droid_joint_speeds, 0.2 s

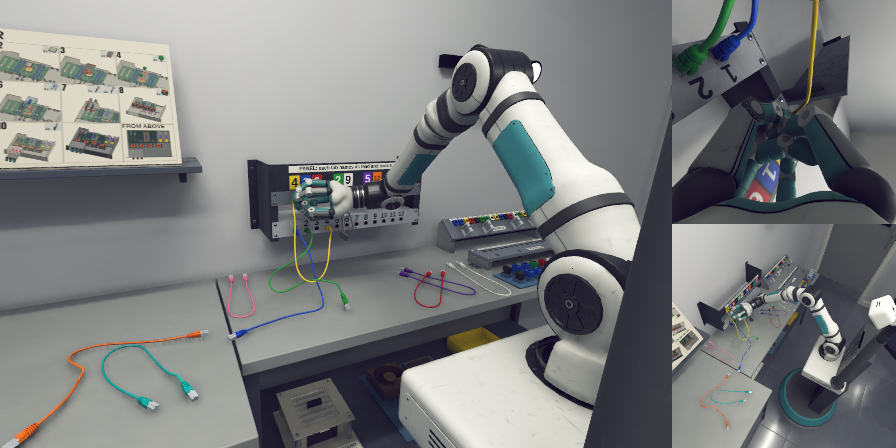R joints 7 38 94 95 74 -142, 727 163 1103, 37 92 -13, -13 19 97, 5, tips 0 -1 138, -14 5 115, 6 12 139, -5 17 140, 20 7 90. Torso joints 654. Base. Camera -142 447 1308, 87 -40 -27, -41 -91 2

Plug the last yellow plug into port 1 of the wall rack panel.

[0.02, 0.07, -0.12, -0.10, 0.10, 0.06, 1.00, 0.000, 0.000, 0.000, 0.000, 0.000, 0.000, 0.000, 0.000, 0.000, 0.000, 0.000, 0.000, 0.000, 0.000, 0.000, 0.000, 0.000, 0.000, 0.00]
